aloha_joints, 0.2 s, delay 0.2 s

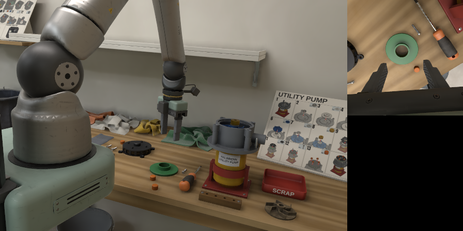R joints 8 36 9 117 -10 29 32, 493 -4 138, 0 1 -100, -41 -91 -1, 64. Torso joints 581. Base. Camera -325 -480 448, 84 48 -25, 51 -86 7
[0.140, 0.621, 0.155, 2.034, -0.174, 0.502, 0.564, 0.58, 0.581, 0.000, 0.000, 0.000]

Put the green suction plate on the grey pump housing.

[0.127, 0.785, 0.176, 2.022, -0.348, 0.360, 0.329, 0.58, 0.581, 0.000, 0.000, 0.000]
